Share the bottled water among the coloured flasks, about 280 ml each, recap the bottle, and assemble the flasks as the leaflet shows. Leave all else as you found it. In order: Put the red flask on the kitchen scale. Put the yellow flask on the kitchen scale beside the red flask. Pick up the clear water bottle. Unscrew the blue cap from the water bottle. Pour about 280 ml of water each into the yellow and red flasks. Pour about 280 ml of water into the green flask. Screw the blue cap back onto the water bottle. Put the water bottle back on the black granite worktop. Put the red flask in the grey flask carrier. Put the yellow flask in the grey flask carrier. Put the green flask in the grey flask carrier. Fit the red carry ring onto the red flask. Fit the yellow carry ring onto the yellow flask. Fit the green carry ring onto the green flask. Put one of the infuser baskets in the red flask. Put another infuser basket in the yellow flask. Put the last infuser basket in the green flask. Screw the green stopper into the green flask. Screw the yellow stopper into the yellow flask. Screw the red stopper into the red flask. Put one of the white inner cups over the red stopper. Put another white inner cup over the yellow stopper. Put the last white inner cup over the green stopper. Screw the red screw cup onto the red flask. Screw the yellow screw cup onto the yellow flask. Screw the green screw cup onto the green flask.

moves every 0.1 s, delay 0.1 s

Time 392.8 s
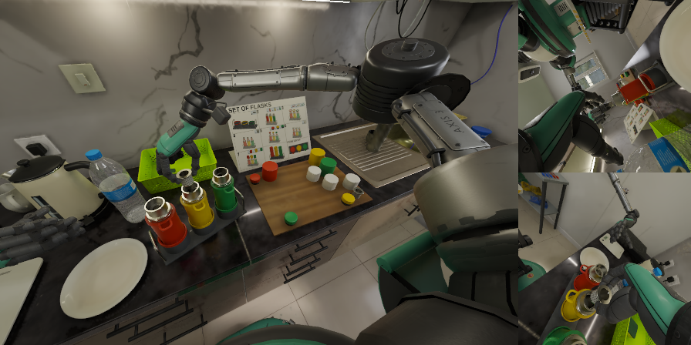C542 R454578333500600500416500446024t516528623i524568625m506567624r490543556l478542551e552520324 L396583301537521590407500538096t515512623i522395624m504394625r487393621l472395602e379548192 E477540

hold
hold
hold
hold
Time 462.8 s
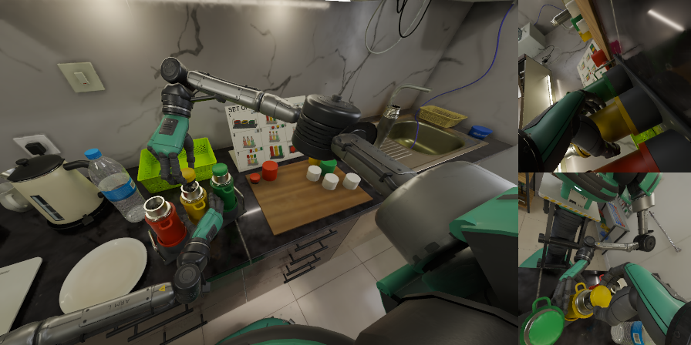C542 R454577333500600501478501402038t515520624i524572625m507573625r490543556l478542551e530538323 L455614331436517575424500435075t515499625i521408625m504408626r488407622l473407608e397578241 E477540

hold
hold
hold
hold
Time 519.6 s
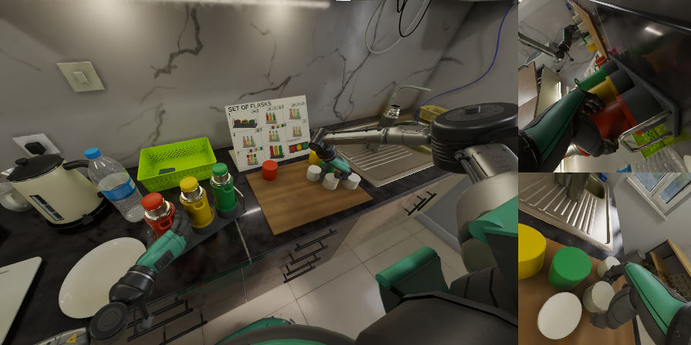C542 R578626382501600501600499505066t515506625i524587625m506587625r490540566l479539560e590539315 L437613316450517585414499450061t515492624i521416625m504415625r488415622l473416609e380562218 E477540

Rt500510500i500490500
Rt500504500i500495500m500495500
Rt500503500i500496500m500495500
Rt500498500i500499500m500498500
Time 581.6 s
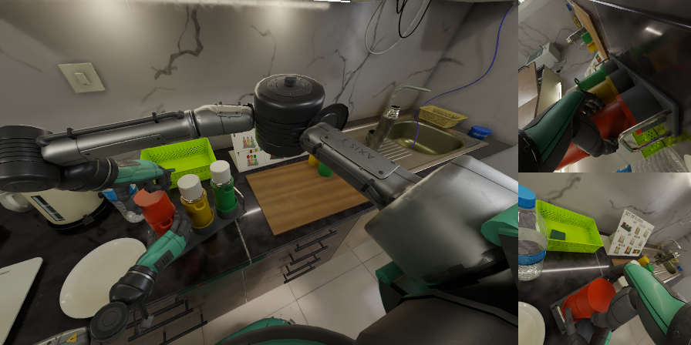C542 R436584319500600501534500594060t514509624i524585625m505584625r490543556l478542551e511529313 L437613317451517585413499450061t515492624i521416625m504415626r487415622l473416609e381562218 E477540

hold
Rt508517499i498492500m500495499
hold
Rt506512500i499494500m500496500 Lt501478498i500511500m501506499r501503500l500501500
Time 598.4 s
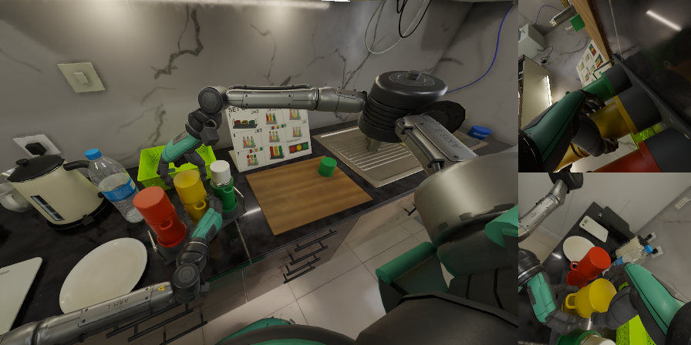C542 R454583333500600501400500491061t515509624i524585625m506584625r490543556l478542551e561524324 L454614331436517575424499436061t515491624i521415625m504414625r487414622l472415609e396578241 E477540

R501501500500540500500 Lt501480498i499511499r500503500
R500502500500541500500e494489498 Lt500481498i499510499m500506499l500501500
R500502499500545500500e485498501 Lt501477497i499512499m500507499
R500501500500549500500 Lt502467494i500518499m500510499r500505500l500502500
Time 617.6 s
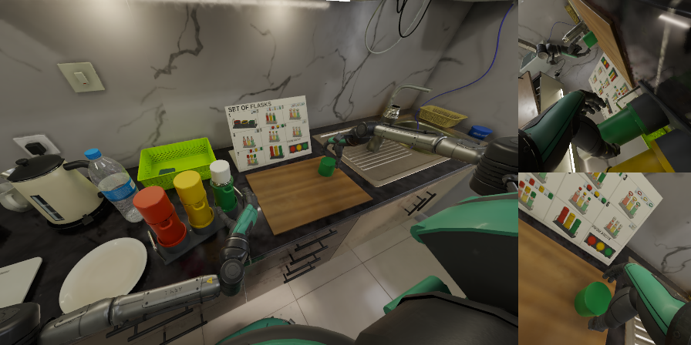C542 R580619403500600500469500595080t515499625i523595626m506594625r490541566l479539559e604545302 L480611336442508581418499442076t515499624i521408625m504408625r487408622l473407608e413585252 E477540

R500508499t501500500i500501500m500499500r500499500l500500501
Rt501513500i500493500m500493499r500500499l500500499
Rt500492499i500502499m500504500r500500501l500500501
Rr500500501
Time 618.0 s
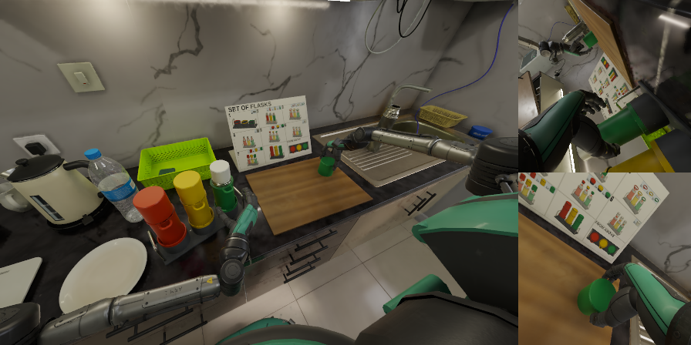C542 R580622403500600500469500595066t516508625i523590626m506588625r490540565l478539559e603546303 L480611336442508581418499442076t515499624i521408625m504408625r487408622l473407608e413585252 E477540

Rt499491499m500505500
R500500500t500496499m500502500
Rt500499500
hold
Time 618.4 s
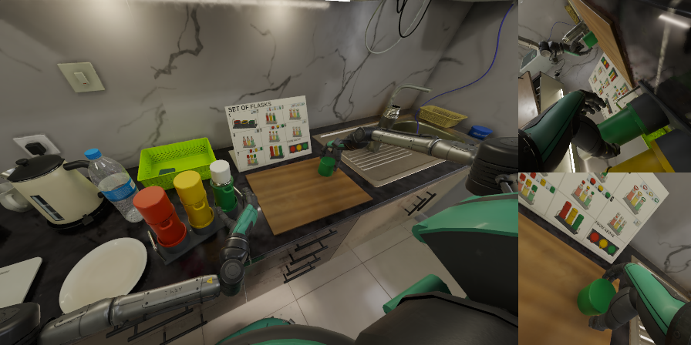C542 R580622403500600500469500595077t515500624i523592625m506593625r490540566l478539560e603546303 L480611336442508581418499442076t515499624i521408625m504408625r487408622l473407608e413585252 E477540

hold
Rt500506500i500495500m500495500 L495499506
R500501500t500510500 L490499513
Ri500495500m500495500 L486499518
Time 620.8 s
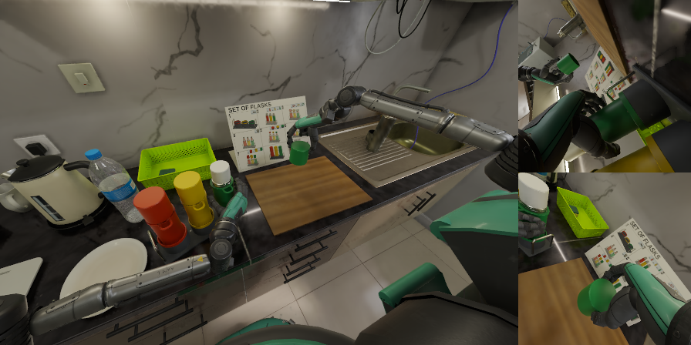C542 R534587380501600501417500556060t515510624i525585626m506586625r490542557l478541551e605539302 L472611347442508581418499442076t515499624i521408625m504408625r487408622l473407608e410581254 E477540

R456480478499481500500t501519498i498490499m500490499r500501499
R456480477500482501500t501518498i498491499m500491499
R456481477500482501500t501516499i499492500m500492499
R456481477499482500500t501515499m500493499
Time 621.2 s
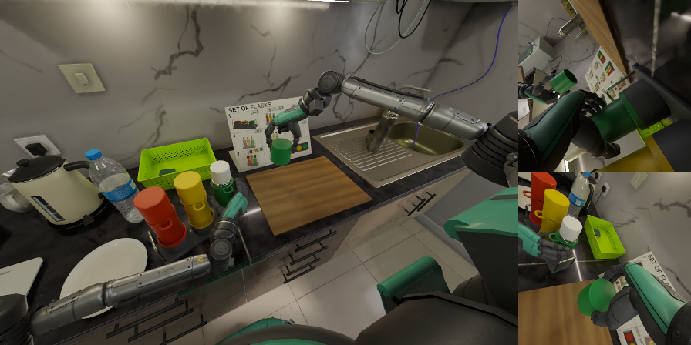C542 R516579370501600501405500531061t515510624i524585625m506586625r490543556l478542551e598538308 L472611347442508581418499442076t515499624i521408625m504408625r487408622l473407608e410581253 E477540

R456480478499482500500t501514499i499493500e474494520
R456480478500482500500t501516499i499492500e474492518
R457481478500482500500t501519498i499490500m500491499
R456481477500482500500t501521498
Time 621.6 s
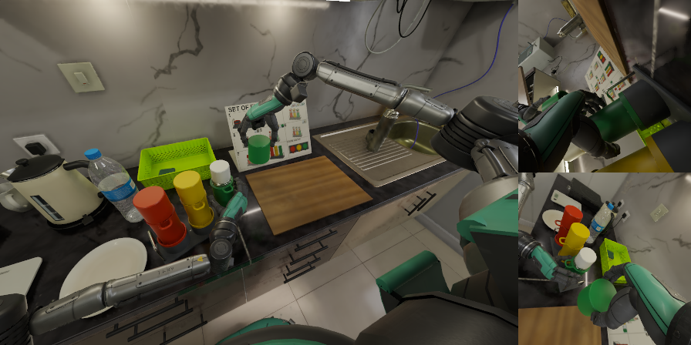C542 R497570360501600500400501505061t515509624i524585626m506586625r490543556l478542551e587535316 L473610346442508581418499442076t515499624i521408625m504408625r487408622l473407608e410581253 E477540

R456483477500482501500i499489499m500490498
R458486478500482501500t501522497
R461491480499483500500t501522497m501489498e466494511
R472500486500488500500e476498507
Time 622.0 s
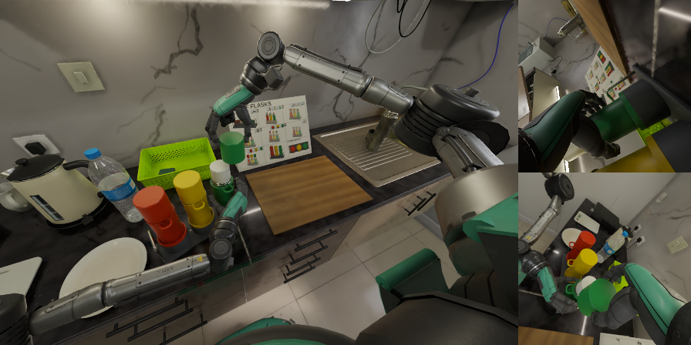C542 R478563351500600500403500478061t515510624i524585625m506586625r490543556l478542551e571533323 L472610347442508581418499442076t515499624i521408625m504408625r487408622l473407608e410581253 E477540

R485507492500494500500t501520498i499490500m501491499e486502504
R495508497t500519498i499491500
R499501500500500501500t500518498m500492499
hold
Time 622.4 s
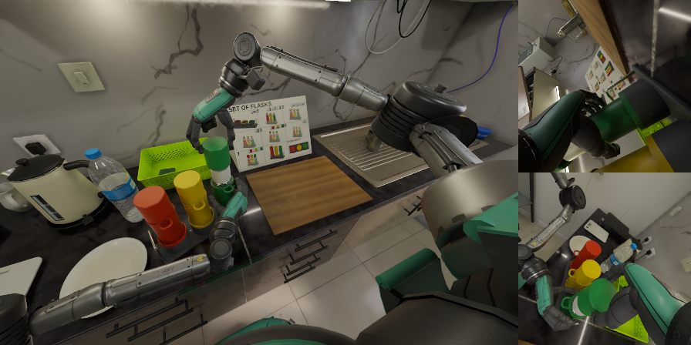C542 R472565348501600500405501470061t515510624i524585626m506586625r490543556l478542551e568534324 L472611347442508581418499442076t515499624i521408625m504408625r487408622l473407608e410581253 E477540

Rt501519498m500491499
R500500499
hold
hold
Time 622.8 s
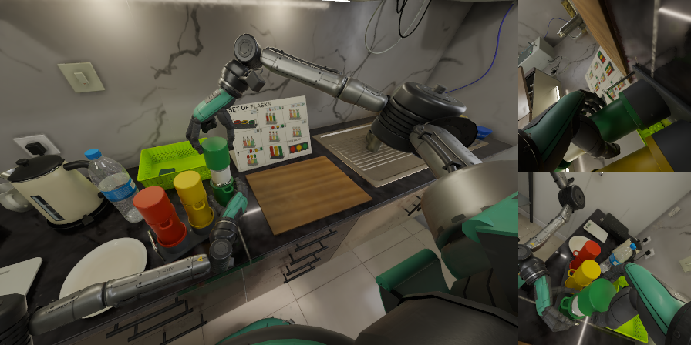C542 R472566348500600500405500470061t515510624i524586626m506586625r490543556l478542551e568534324 L472611347442508581418499442076t515499624i521408625m504408625r487408622l473407608e410581253 E477540

hold
hold
hold
hold
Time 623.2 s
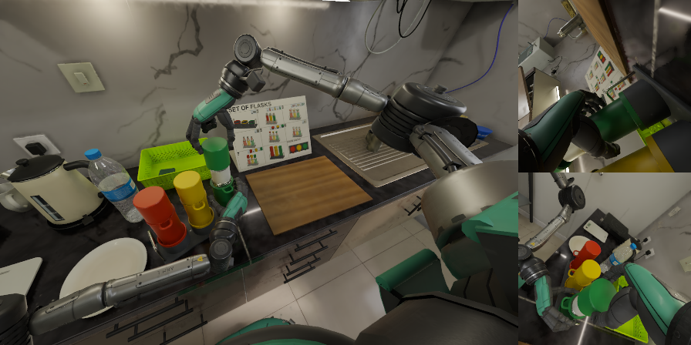C542 R472566348500600500405500470061t515510624i524586626m506586625r490543556l478542551e568534324 L472611347442508581418499442076t515499624i521408625m504408625r487408622l473407608e410581253 E477540

hold
hold
hold
hold
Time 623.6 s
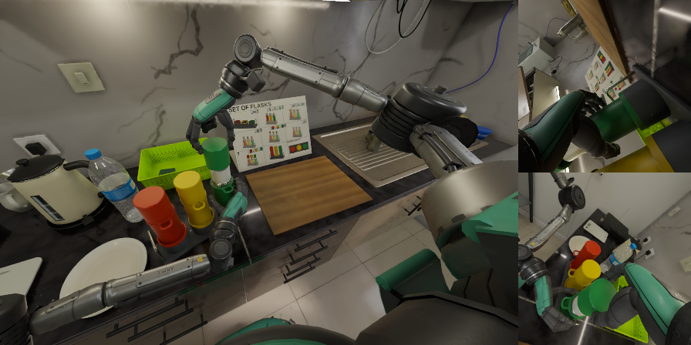C542 R472566348500600500405500470061t515510624i524586626m506586625r490543556l478542551e568534324 L472611347442508581418499442076t515499624i521408625m504408625r487408622l473407608e410581253 E477540

hold
hold
hold
hold
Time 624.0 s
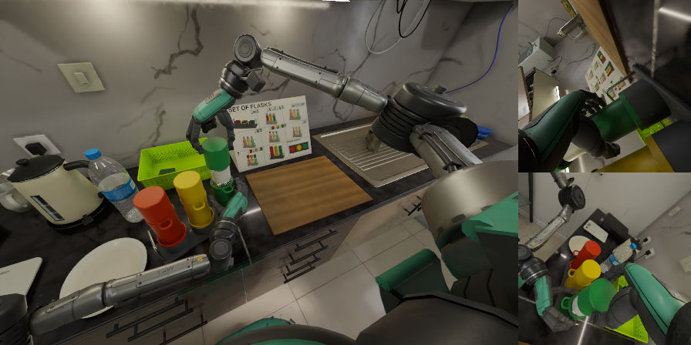C542 R472566348500600500405500470061t515510624i524586626m506586625r490543556l478542551e568534324 L472611347442508581418499442076t515499624i521408625m504408625r487408622l473407608e410581253 E477540

R501504502 L499500500t500498500i500501500m500501500l500503501
R501509503499500500500 L499500501t500493500i500507500m500507500r500506500l500510502
R501512503t502520498i498490499 Lt500492500i500505500l500508502
R500512501 Lt500488500i500506500m500503500r500506500l500503501
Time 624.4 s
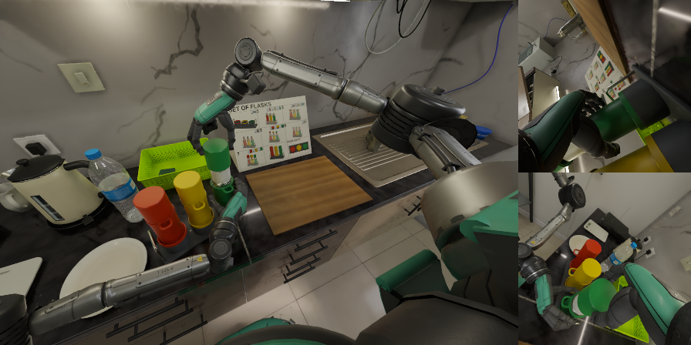C542 R472568349500600499405500470061t515510624i524586626m506586625r490543556l478542551e568535324 L472611347442508581418499442069t515495624i521411625m504411625r487411622l473413609e410581253 E477540

R500515500 Lt501474498i500513500m500506500r500505500l500501500
R500519499 Lt503459491i499521498m500511498l500502500
R500521500t501519498i499490500 Lt503457489i499523497m500513498r500506499l500502500
R501522500 Lt504456488i499525497m500515498l500503501
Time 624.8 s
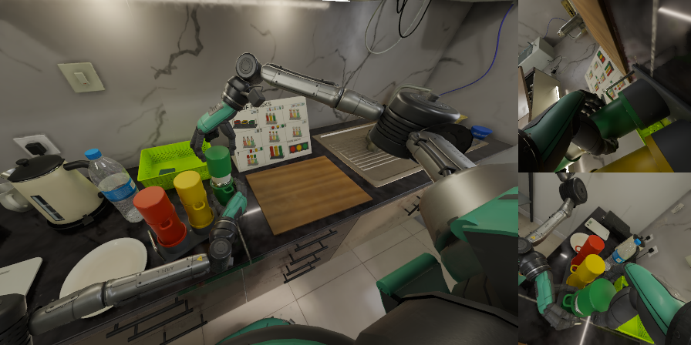C542 R472575349500600499405500470061t515510624i524586625m506586625r490543556l478542551e569539324 L472611347442508581418499442061t515490625i521414625m504414625r487413622l473414609e410581254 E477540

R501519500
R501515500500503500500e504502499 Lt503458489r501507500
R500508500500521500500e515495496 Lt502463491i500521497m501512498r501506500l500501500
R501503500500540499500e524489493 Lt502470494i500517498m501510498r500505500
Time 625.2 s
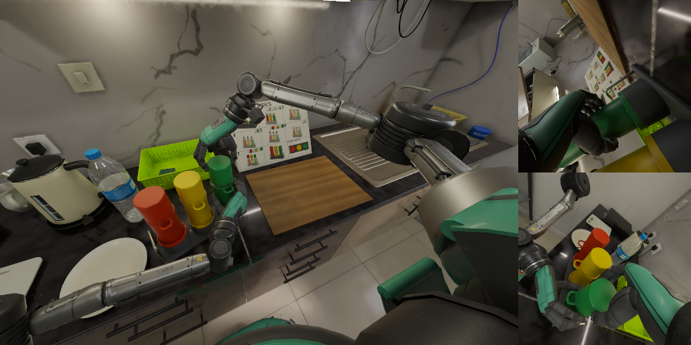C542 R472583349500600499403500475061t516510624i524586625m506586625r490543556l478542551e572540323 L472611347442508581418499442060t515490625i521414626m503414625r487414622l473414610e410581254 E477540

R502502499500547499500 Lt501477496i500514499m501508499r500504500
R502502499500548499500 Lt500483498i500510499m500506499r500503500
R501502500500548499500 Lt500485499i500509500
R500502500500549499500 Lt500482498i499510499
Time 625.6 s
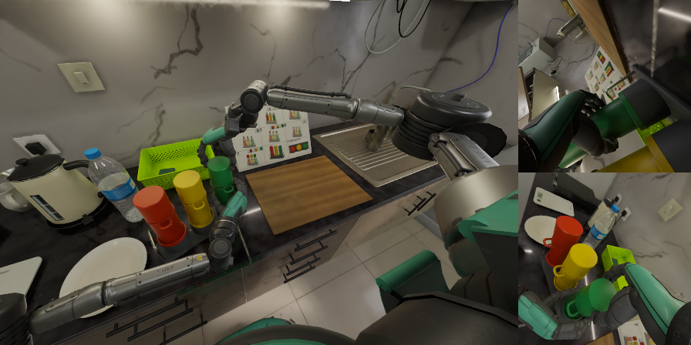C542 R473582348500600499405501532061t516510624i524586625m506586625r490543556l478542551e577536321 L472610347442508581418499442061t515491624i521414625m504414625r487414622l473414609e410581254 E477540

R500502499500550499500 Lt501476497i499514499m500508499
R501502499500551499500e472492508 Lt502465493i499519498m500511498r500505500l500502500
R500502500500552498500 Lt503459490i499523497m500513498r500506499
R500502500500552498500
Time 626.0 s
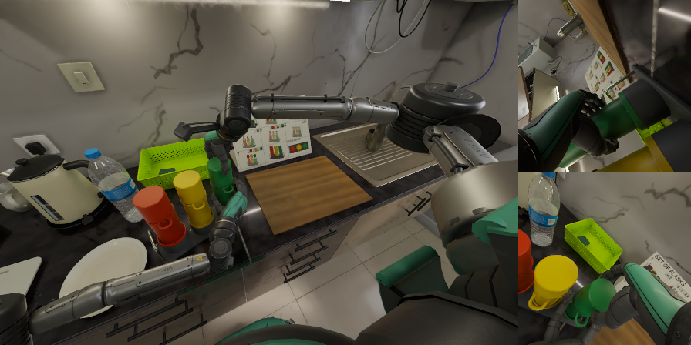C542 R473583348499600498458501591061t516510624i524586625m506586625r490543556l478542551e567532324 L472611347442508581418499442061t515490624i521415625m504414625r487414622l473414609e410581254 E477540

R500502500500552498500t500520498m500490499e453498507 Lm500514498l500503501
R500502500500553498500e451496504 Lt502462491
R499502499499553498500e449485499 Lt502466493i500520498m501512498
R499502499499552498500e450471493 Lt501471495i500517499m501510499r501505500l500501500e500498499
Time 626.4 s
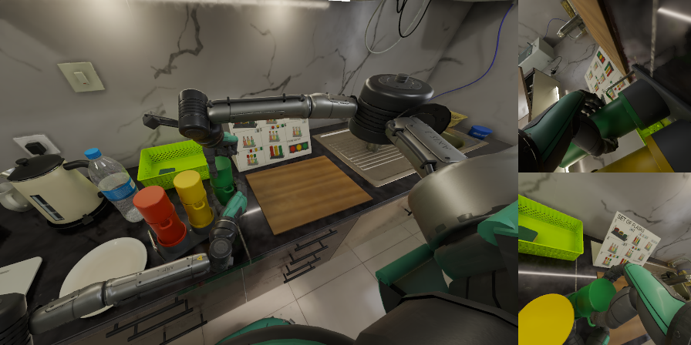C542 R472582348499600499533501594061t516509624i524585625m506585625r490543556l478542551e547528325 L472610347442508581418499442060t515490624i520415625m503414625r487414621l472414609e410581254 E477540

R500503500499552498500e452467488 Lt501475496i500514499m501509499r501504500
R500502500500552498500e455475485 Lt500478497i500513499m500508499
R500502500500552499500e459485485 Lt500480497i500512499r500503500
R500502501499551499500e465497487
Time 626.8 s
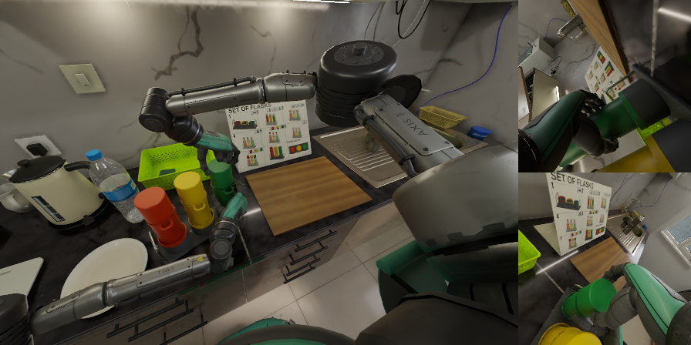C542 R472583348500600499589500546061t515509624i524585625m506585625r490543556l478542551e528518320 L472611347442508581418499442061t515490624i521414625m504414625r488414622l473414609e410581254 E477540

R500501501499536499500e476501491 Lt500476497i499514499m500509499l500502500
R500502500500516500500 Lt501470495i499517499m500511499r500504500
Lt501467494i499519499r500505500l500503501
Lt502466493i500519498m500512498
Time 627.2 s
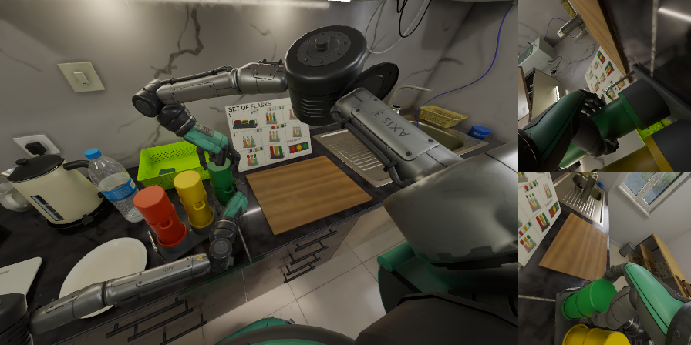C542 R472583348500600499600500505061t514509624i524585625m506586625r490543556l478542551e523518317 L472611347442508581418499442061t515491624i521415625m504414625r488414622l473414609e410581254 E477540

hold
Lt502465493l500501500
Rt501514499i499493500m500493499 Lt502466493
R500501500t500504500i500498500m500498500 Lt501468494i499517498m501511498
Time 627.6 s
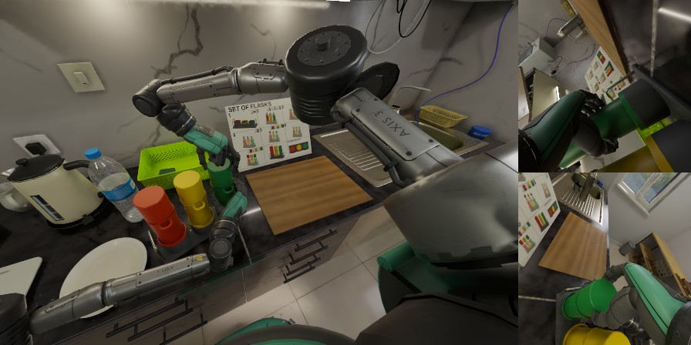C542 R472583348500600499600500505061t515509624i524585625m506586625r490543556l478542551e523518317 L472611347442508581418499442061t515491624i521415625m504415625r488414622l473414609e410581254 E477540

R500500500t500499500i500501500m500501500 Lt501471495i500516499m501510499r500504500
Rt500499500i500502500m500502500 Lt501473496i500515499m500509499l500502500
Rt500499500i500502500m500502500 Lt501474496i500514499
Rt500498500i500503500m500503500 Lt501475497r500503500
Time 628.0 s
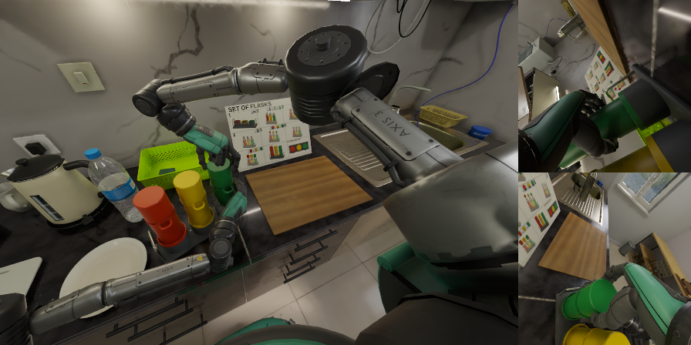C542 R472583348500600499600500505065t514507624i524587625m506587625r490543556l478542551e522518317 L472611347442508581418499442061t515491624i521415625m504414625r487414622l473415609e410581254 E477540

R500500500499495500500t500493500i500506500m500506500r500499502l500499501
R500500500500475500500i500505500m500504500r500499504l501498503 Ll500502501
R500500500500456501500t500496500l501498505e522480502 Lt501473496
R500499499500447501500r500499506 Lt501469495i499516499m501510499r500504500
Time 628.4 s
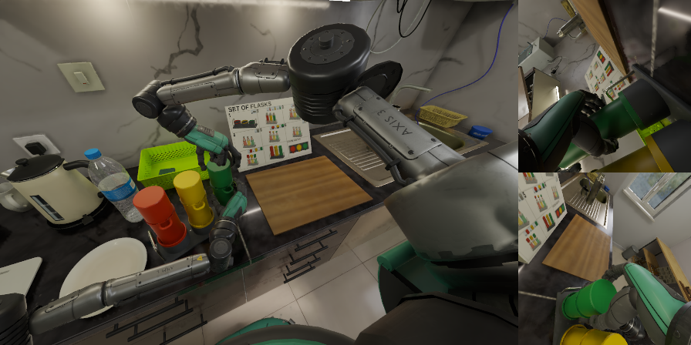C542 R472583348500600499596500529076t514501624i524592626m506592625r490542558l478540553e527514318 L472611347442508581418499442061t515491624i521415625m504415625r487414622l473415609e410581253 E477540

R500499499500446501500 Lt502466493i499518498m501511498l500501500
R500499499500446501500r500500503l500500502e540485503 Lt502464493i499519498r500505500
R500499499500446501500r500500502l500500502
R501500499500445501500r500500502e547493501 Li500519498
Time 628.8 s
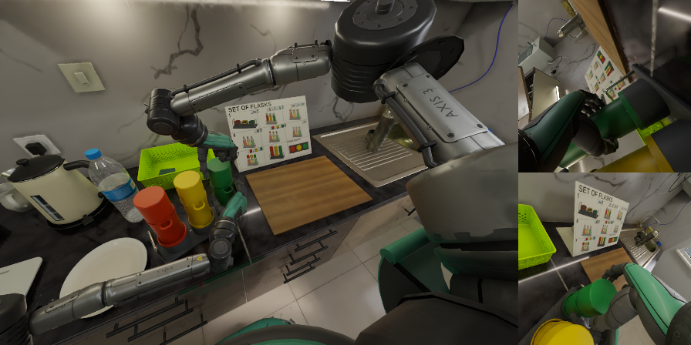C542 R472583348500600498546501589076t514501624i524592625m506592625r490541563l479539557e544508319 L472611347442508581418499442061t515491624i521415625m504415625r487415622l473415609e410581254 E477540

R501500499500445501500l500500502 Lt501466493i500518498m500511498l500502500
R501499499500446501500r500500502 Lt501467494i500517498m500510498
R501500499500447501500r500499501e547511498 Lt501469494r500504500
R501500500500449501500 Lt501470495i500516499
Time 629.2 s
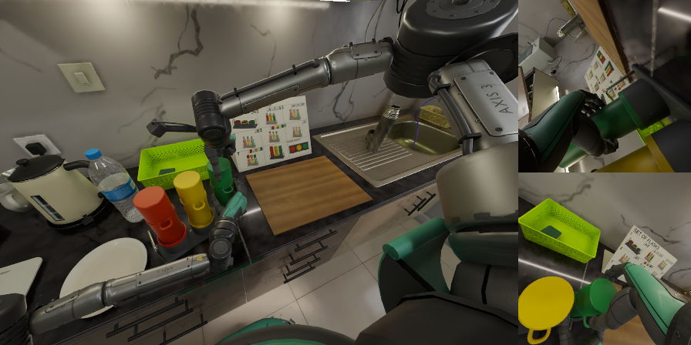C542 R472583348501600499467502594076t514501624i524592625m506592625r490541565l478539559e564510319 L472611347442508581418499442061t515491624i521415625m504415625r487415622l473415609e410581254 E477540

R500500501500452501500 Lt501471496i500515499m500509499l499502501
R500500501499456501500e522516499 Lt501472496i499514499
R500500502499459501500 Lr501503500
R500500502499461501500 Ll500501500
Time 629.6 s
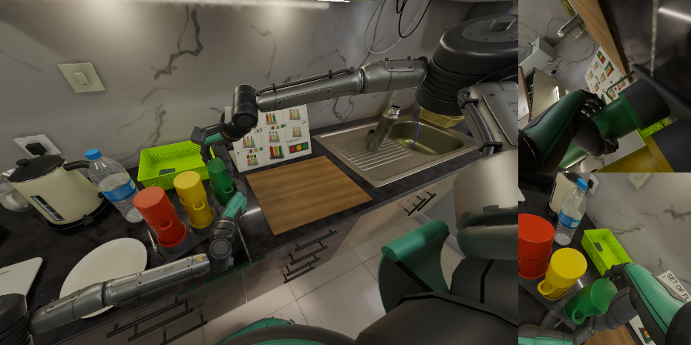C542 R472583348501600499414501551076t514501624i524592625m506592625r490540566l478539559e574516319 L472611347442508581418499442061t515491624i521415625m504415625r487415622l472415610e410581254 E477540

R500500501499460501500e504539508 Lt501471496i500515499
R501500501499458501500e497547509 Lt501470495
R502501501499466501500 Lt501469495i500516499
R500500500500482501500 Lm500510498l500502500
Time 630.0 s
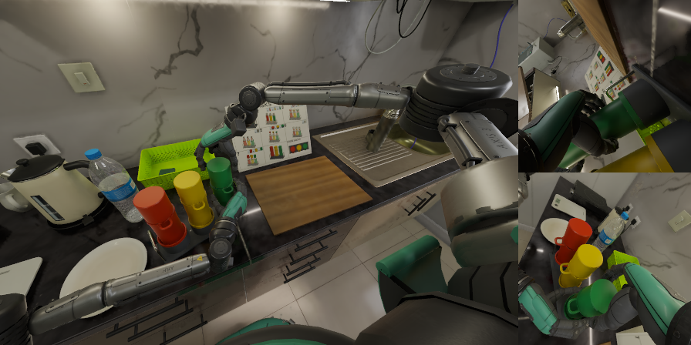C542 R472584348501600499400500495076t514501624i524592625m506592625r490540566l478539559e573532322 L472611347442508581418499442061t515491624i521415625m504415625r488415622l472415609e410581253 E477540

Lt501468494i500517498
Lt501467494
hold
hold
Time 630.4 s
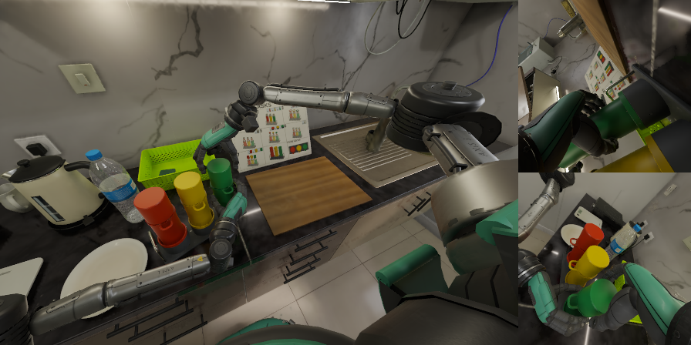C542 R472584348500600499401500486076t514501624i524592625m506592625r490540566l478539559e573532322 L472611347442508581418499442061t515491624i521415625m504415625r488415622l472415609e410581254 E477540

R501499502499501500500t501501500i500499500m500499500
R501499503t501506500i500495500m500495500 Lt501468495i499516499r500504500l500503501
Rt500505500
Rt500505500i500495500m500495500 Lt501469495
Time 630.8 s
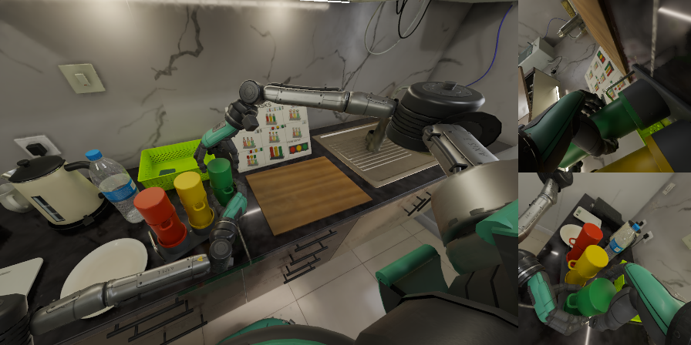C542 R473584349500600498401500487071t515504624i524590625m506589625r490540566l478539559e573533322 L472611347442508581418499442061t515491624i521415625m504415625r488415622l473415609e410581254 E477540

Rt500505500i499500500m500499500 Ll500501500
R501500500i500501500
Ri500498500m500498500
R501500500500503500500t501516499i499490500m500490499r500500498l501500499
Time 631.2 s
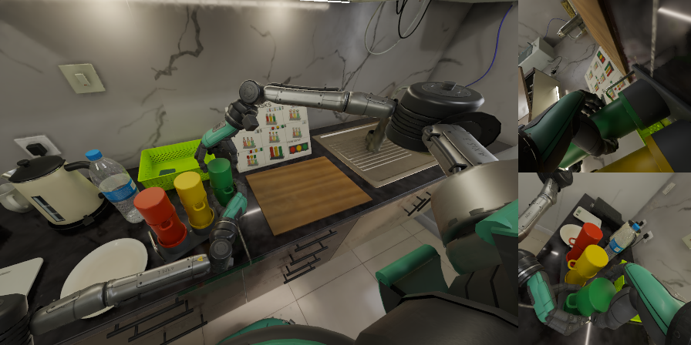C542 R473584349500600498401500487065t515509624i524589625m506589625r490540566l478539559e573533322 L472611347442508581418499442061t515491624i521415626m504415625r488415622l473415609e410581254 E477540

R500500500500518499500t502532495i499481499m500482497r500500497l501500497
R501500500500534499500t503543489i498476498m500477495
R501500499501542499500t502539490i498479498m500479495r500500497
R501500499500544499500t502537491i498479498r500500497l500500498 Lt501468494i500517498l500503500
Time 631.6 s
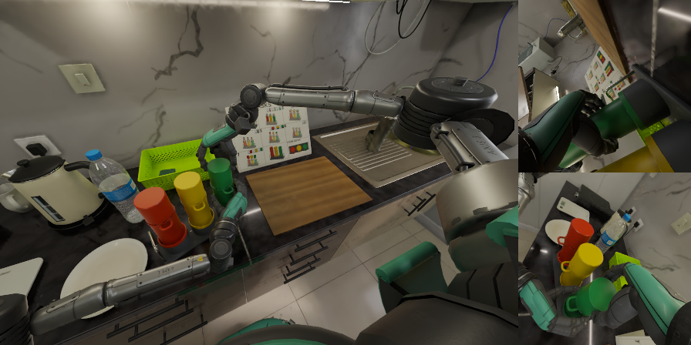C542 R473584349500600498402501520060t516512625i524587625m506587625r490540563l479539556e577528320 L472611347442508581418499442061t515491624i521415626m504415625r488415622l473415609e410581254 E477540

R500500499500545499500t501531493i498481498m499482496l500500498
R500500500500549499500t501524496i498485499m499485498r500500497l500501498e486495504
R499500500500553499500t500517498i498489500m500489499r500500497l501501498
R499500500500555499500t500512499i499492500m500492499l500501498 Ll500504501
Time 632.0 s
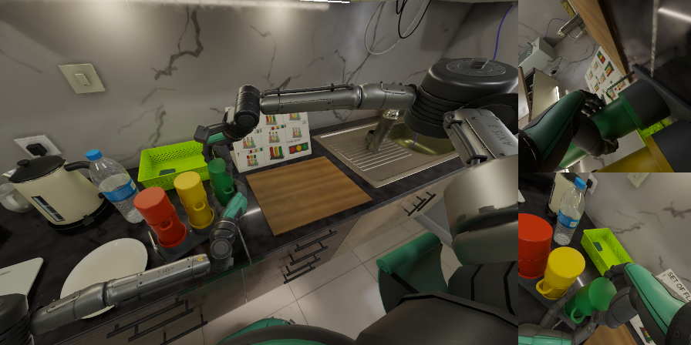C542 R473584348500600498437502578060t516511625i524586625m506586625r490540560l479540554e572524322 L472611347442508581418499442061t515491624i521415625m504415625r488415622l473415609e410581254 E477540

R499500500500555498500t499509499i499494500m500494499r500501498l500501498e455490508
R499500500500555498500t499507500i499496500m500496500 Lt501470495i500516499
R500500499500555498500t499511499i499495500m500495500l500501499e448491502
R500500499500555498500t500519498i499492500m500492499r499502500e448495499
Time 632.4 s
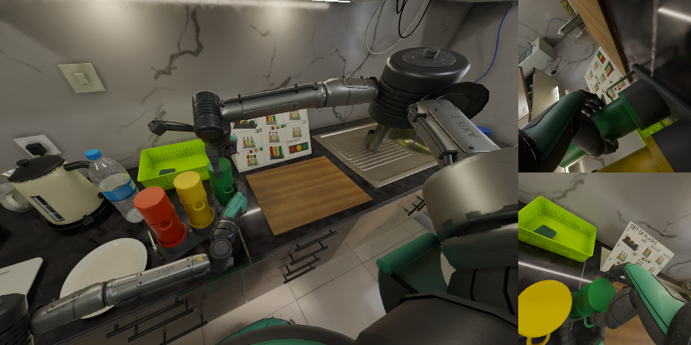C542 R472584348499600498513502599062t515508625i524586625m506585625r491541557l479541552e552521324 L472611347442508581418499442061t515491624i521415625m504415625r488415622l473416609e410581254 E477540

R500500500500554498500t501528496i499488499m500488498e450495495
R499501500499554498500t501532495i499486499m500486498r499502499e451488489
R500500500500555499500t501530495i499487499m500487498e455491488
R500500501500555499500t502526496i499489499m500489498e461500489
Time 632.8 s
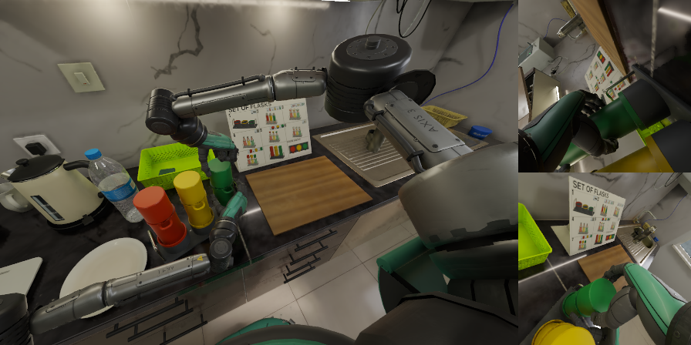C542 R472583348500600498580501559061t514509624i524585625m506585625r490543557l478542552e531517320 L472610347442508581418499442061t515491624i521415626m504415625r488415622l473415609e410581254 E477540

R500500501500551499500t503523497i498491499m499490498l500500499e467507491
R500500500500532499500t505519498i498492500m499491499
Rt511516499i497494500m499491499
R501499499t516511500i496497500m499493499r500501499 Lm501509499r499503500l500502500
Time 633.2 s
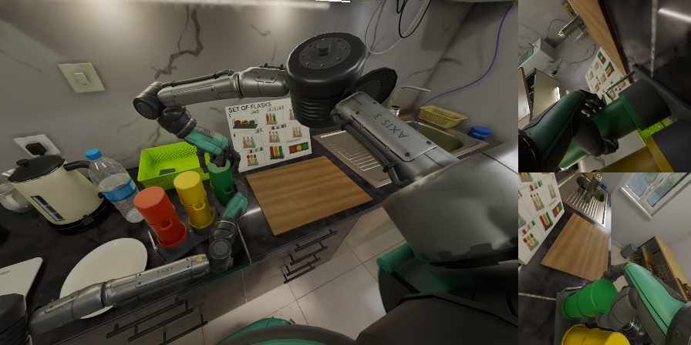C542 R472584348501600498600500506060t505510623i526584625m507586625r490543556l478542551e523520318 L473611347444508582418499443061t515492624i521416625m504415625r488415622l473416609e410581253 E477540

Rt515508501i496497500m499494499
R501499501500502500500t511507501i497497500m499497500
Rt510509500i498496500m499497500l501500501
Rt511515499i499494500m499496500r500499500
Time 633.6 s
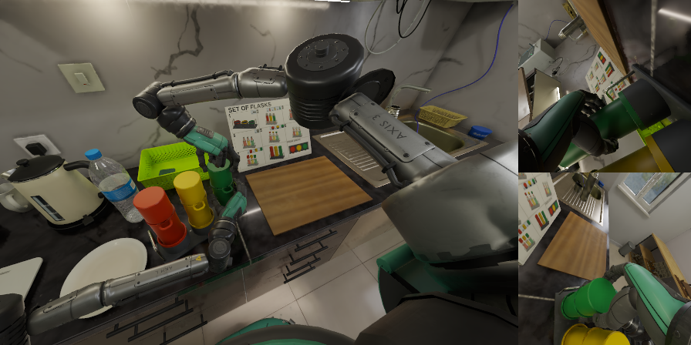C542 R472584348501600498600499505061t511509624i524585625m506584625r490544556l478542551e522520318 L472611347443508582418499443061t515491624i521415625m504415625r487415622l473416609e410581253 E477540

Rt511522498i499491500m499493499
Rt511524497i499489499m499492498
Rt511521498i498490500m499492499
Rt511518499i498491500m500493499r500501500
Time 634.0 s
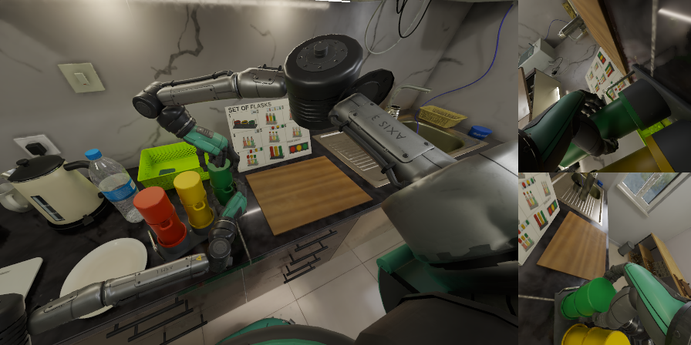C542 R472584348501600498600499505059t513510624i524585625m506584625r490543556l478542551e522520318 L472611347443508582418499443061t515491624i521415625m504415625r487415622l473415609e410581254 E477540

Rt511516499i498492500m500495499
Rt510515499i498493500m500496499l500500499 Lt502470495i499515499r500503499l500504501
Rt510514499r500500499
Rt510515499
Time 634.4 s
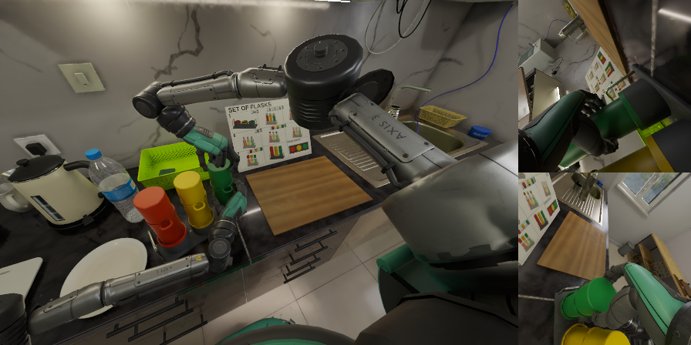C542 R472584348501600498600499505060t513509624i523586626m506584625r490543556l478542551e522520318 L472611347443508582418499443061t515491624i521415625m504415625r487415622l473416609e410581254 E477540

Rt511517498i499492499m499495499 Lt503470495r500504500l500503500
Rt511518498m499494499
Rt511517499
R501500502t510516499i498492500m500495500
